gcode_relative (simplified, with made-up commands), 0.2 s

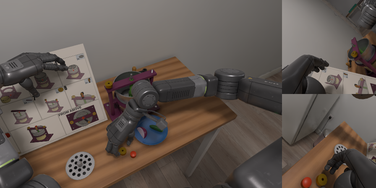R 365 196 40, 0 0 -100, -18 98 0, 36, tips 15 21 124, 23 72 126, 6 72 125, -10 40 66, -22 39 59. L 563 334 259, 32 -39 -87, -18 87 -45, 96, tips 15 12 123, 21 -106 124, 4 -106 125, -13 -107 122, -28 -104 102. Base. Camera 73 301 666, 57 -34 -75, -48 -87 2

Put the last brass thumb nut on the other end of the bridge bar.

T1 G91 G1 X-0.4 Y0.2 Z-13.7 A0.0 B0.0 C0.0 S30.7
T1 M100 (thumb) -0.1 3.5 1.0
T1 M100 (index) 0.0 -4.6 0.0
T1 M100 (middle) 1.0 -3.1 1.0
